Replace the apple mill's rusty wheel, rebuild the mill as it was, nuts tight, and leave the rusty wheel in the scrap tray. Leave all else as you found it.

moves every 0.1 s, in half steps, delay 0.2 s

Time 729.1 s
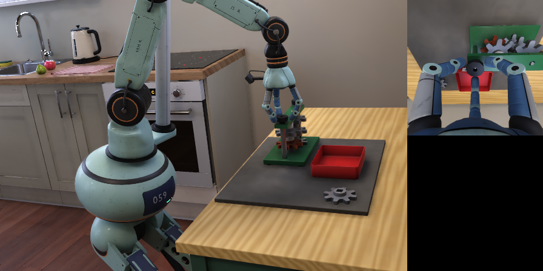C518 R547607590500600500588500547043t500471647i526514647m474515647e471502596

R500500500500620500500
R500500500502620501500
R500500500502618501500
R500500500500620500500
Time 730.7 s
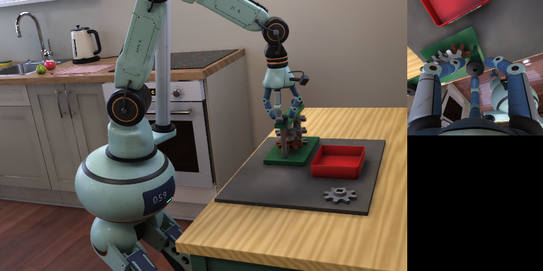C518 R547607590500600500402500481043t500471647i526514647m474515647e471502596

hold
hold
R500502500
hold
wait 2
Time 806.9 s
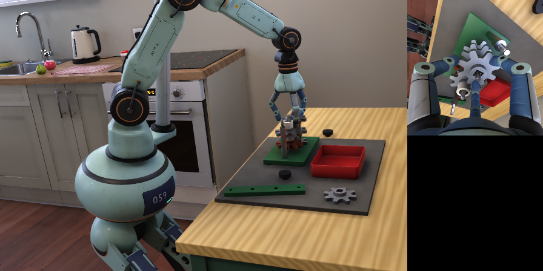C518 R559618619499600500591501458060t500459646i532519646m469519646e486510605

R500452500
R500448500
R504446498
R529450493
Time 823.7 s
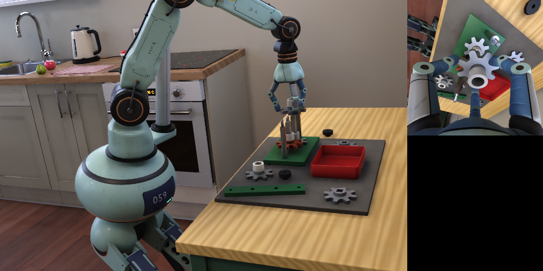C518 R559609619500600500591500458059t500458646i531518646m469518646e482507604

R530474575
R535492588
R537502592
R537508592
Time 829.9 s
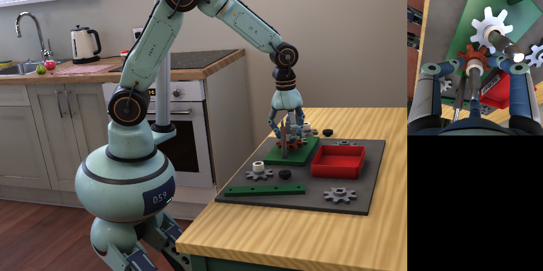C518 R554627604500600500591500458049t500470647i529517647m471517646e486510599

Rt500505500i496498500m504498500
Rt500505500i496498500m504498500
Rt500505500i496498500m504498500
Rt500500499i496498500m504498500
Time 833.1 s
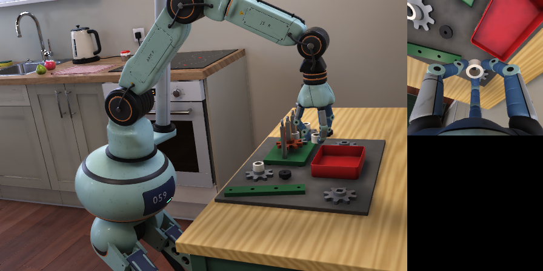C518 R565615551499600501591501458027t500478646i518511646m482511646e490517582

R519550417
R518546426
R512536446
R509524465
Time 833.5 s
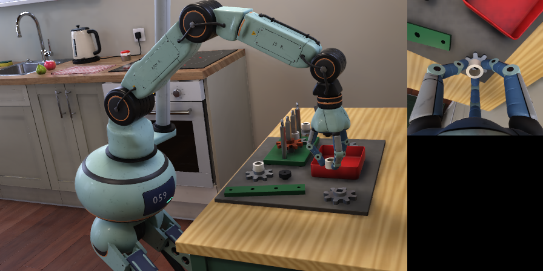C518 R569626532499600501591501458027t500478646i518511646m482510646e498530572

R504510483
hold
hold
hold
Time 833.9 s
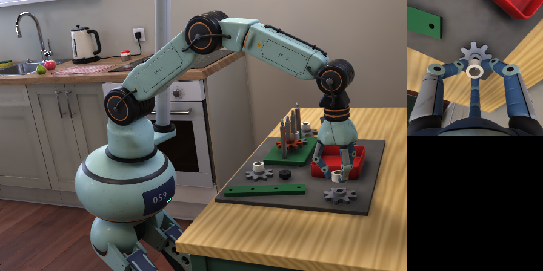C518 R571630526500600500591501458027t500478646i518511646m482510646e501537567

R502510501
R503520499
R503526499
R501528498
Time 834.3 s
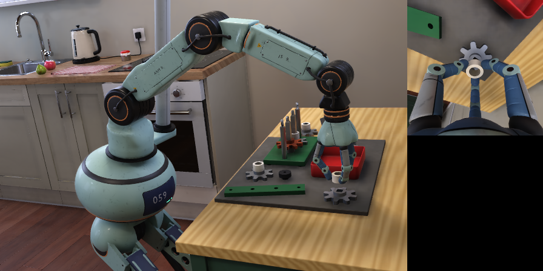C518 R571632526500600500591500458027t500478646i518511646m482510646e501537567

R500526500i489492495
R500518500
hold
hold
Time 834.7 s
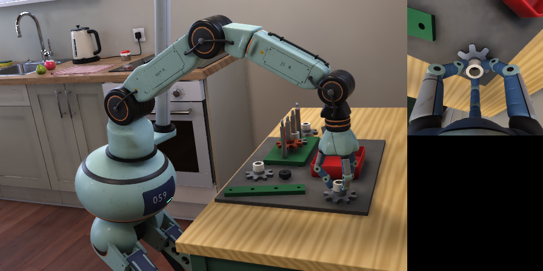C518 R571637525500600500591500458027t500478646i518511646m482510646e503540567

hold
R500500500500502500500t500507498i492494496m508496497
Rt500502499i497498499m503499499
Rt500499500i501501500m499500500
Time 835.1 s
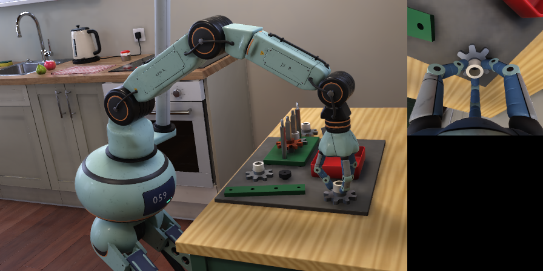C518 R571638525500600500591500458027t500478646i518510646m482510646e503540567

R500496500t500497500i503502500m497501500
R500478500t500495500i504502500m496502500
R499456504500498500500t500482500i516509500m485509500
R495440523t500476500i522513500m478513500
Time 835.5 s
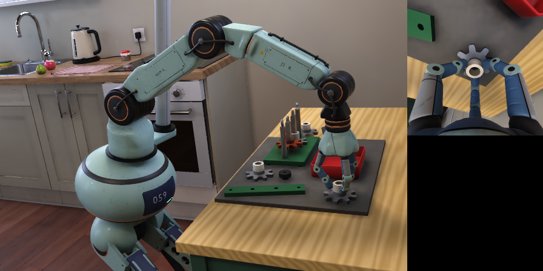C518 R571637525500600500591500457032t500475646i521512646m480511646e503540567

R488434543m481511500
R483438565t500491500
R479448582
R478454591
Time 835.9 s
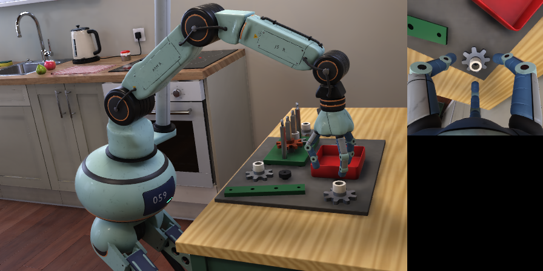C518 R570624532500600500591500458079t500452646i541523647m460523646e499532571

R476454590
R477454588
R477454588
R478454591
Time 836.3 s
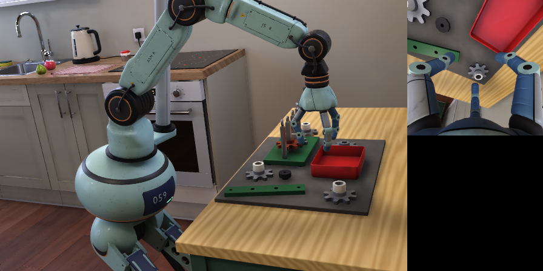C518 R565613552500600500591500458083t500451647i543525646m457525646e491519581

R477454593
R477462593
R477470593
R476482597
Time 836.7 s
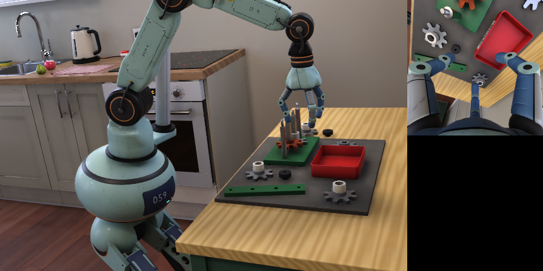C518 R560604572500600499591500458083t500451647i543525646m457525646e482509590

R475492599
R476502594
R480508585
R485514562
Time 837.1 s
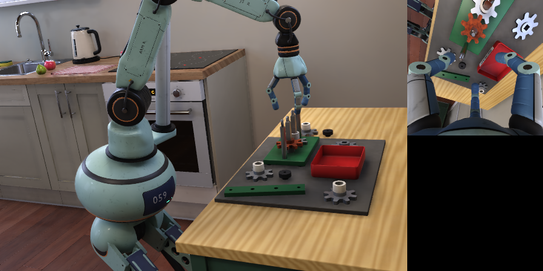C518 R555600593500600499591500458083t500451647i543525646m457525646e475504596

R491516535
R496510514
hold
hold
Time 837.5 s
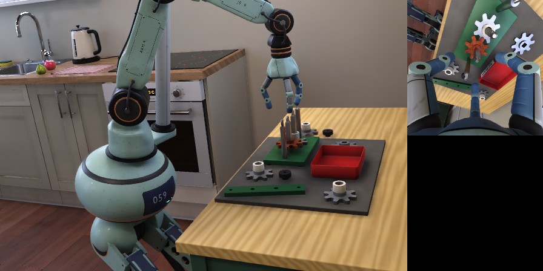C518 R552603604500600500591500458083t500451647i543525646m457525646e474503600

R501516498
R501534498
R500554500
R500570500
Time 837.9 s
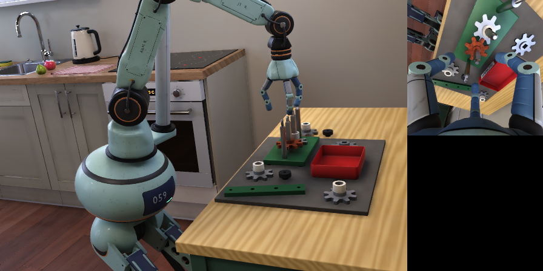C518 R552606604500600500591500458083t500451647i543525646m457525646e474503600

R500574500
R500576500
R500572500
R500566500
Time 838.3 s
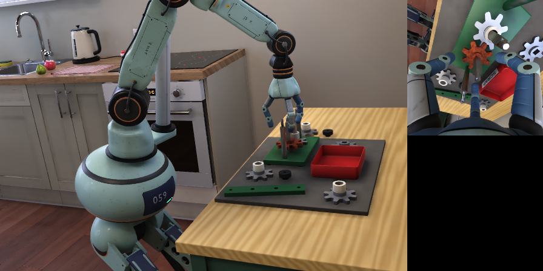C518 R552620604500600500591500458083t500451647i543525646m457525646e481506599

R500548500
R500530500
R500512500
R500504500
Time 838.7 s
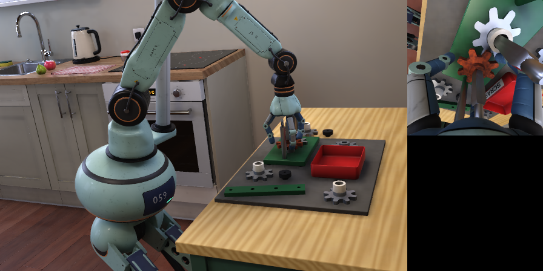C518 R552633604500600500591501458083t500451647i543525646m457525646e488511599

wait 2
Rt500505500i496497500m504497500
hold
Rt500505500i496497500m504498500
Rt500505500i496498500m504498500
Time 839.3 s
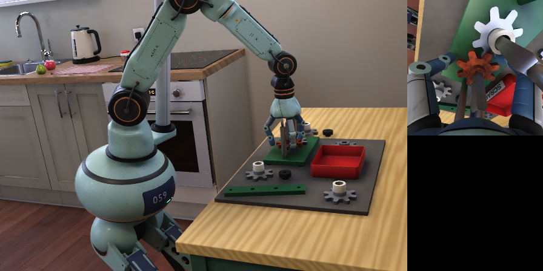C518 R552634604500600500591500458081t500452647i542525646m458524646e489512599

Rt500505500i496498500m504498500
Rt500500499i496498500m504498500
Rt500499499i496498500m504498500
Rt500499500i496498500m504498500
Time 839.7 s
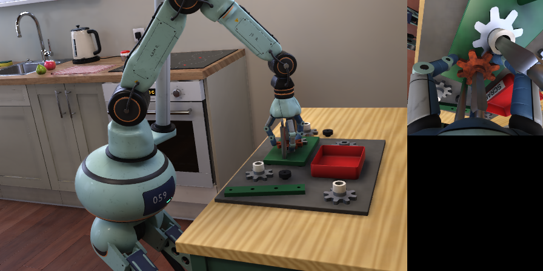C518 R552634605500600500591500458070t500457647i537521646m463521646e489512599

Ri496498500m504498500
Ri496498500m504498500
Ri496498500m504498500
Ri496498500m504498500
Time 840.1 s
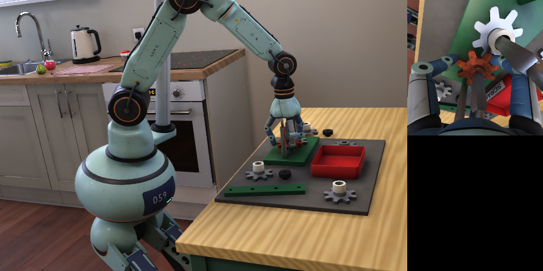C518 R552634604500600500591500458064t500455647i533519647m467519646e489512599

Rt500505500i494497499m506497499
Rt500517496i481489493m519489493
Rt500527492i469482485m531483485
Rt500529490i465480481m534481481
R500496500
R500492500i467481482
R500488500
R500482500
R500480500
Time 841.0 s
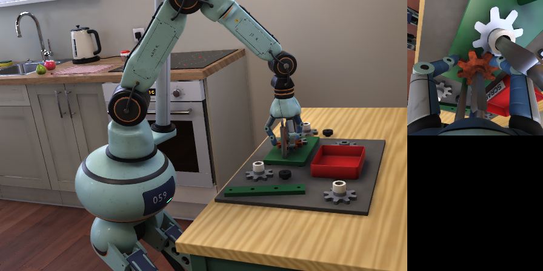C518 R552634605500600500591500458058t500459646i530517646m470517646e489512599

R500482500
R500486500
hold
R500488500
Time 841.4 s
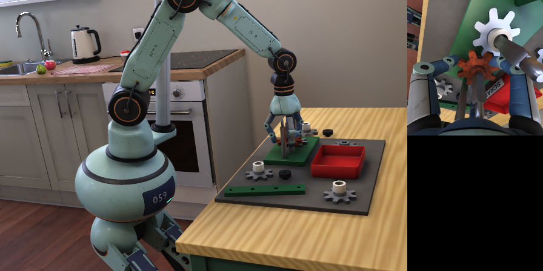C518 R552631605500600500591500458058t500459646i530518646m470518646e487511599

hold
hold
hold
R500476500t500525492i470482484m530482485
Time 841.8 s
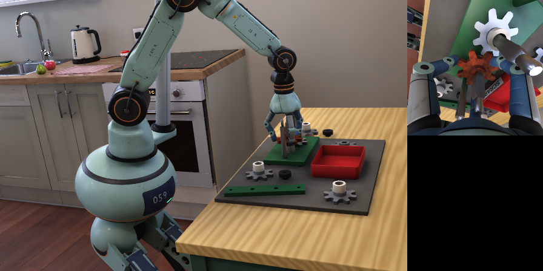C518 R552630605500600500591500458058t500459646i530518646m470517646e487510599

R500458500t500521494i474484487m526485488
R500442500t500518495i477486490m523487491
R500432500t500516496i479488491m520488492
R500426500t500515497i481489493m519489493
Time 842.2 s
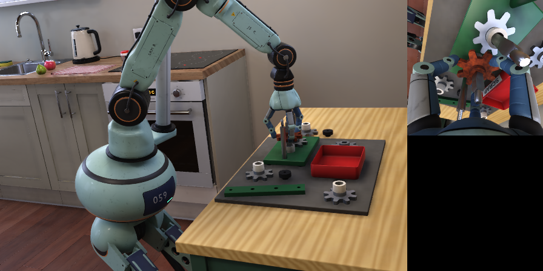C518 R552626604500600500591500458058t500459646i530517646m470517646e485509599

R500422500t500514497i482489493m518490493
R500424500t500513497i483490494m517491494
R502428497500502500500i484490494
R518438481500518500500t500512497m516491494
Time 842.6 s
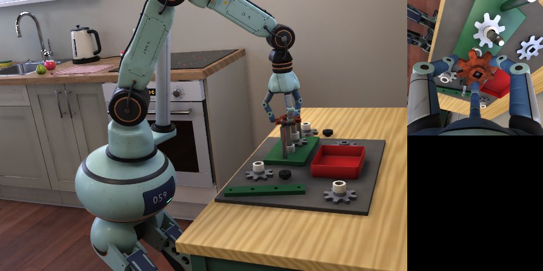C518 R552612605500600500591500458059t500458646i530518647m469517646e478505600

R535468461500536500500i485491495m515491495
R553496442499550502500
R564516432499560502500t500512498m515492495
R562542436500558500500
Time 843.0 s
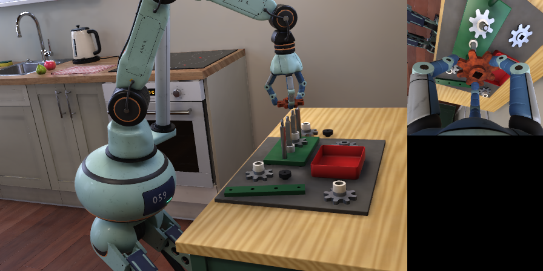C518 R556600600500600500585500447059t500458646i530517646m469517646e476504599

R555564443498552499500
R551572445498550499500
R550574447498548499500
R546572452499544497500
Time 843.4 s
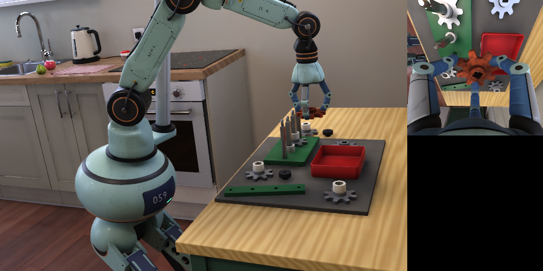C518 R569608587499600500555501417059t500458646i530517646m469517646e489513595

R539568459499538497500
R526554472498524499500
R514538486498512499500
R505518496500506500500
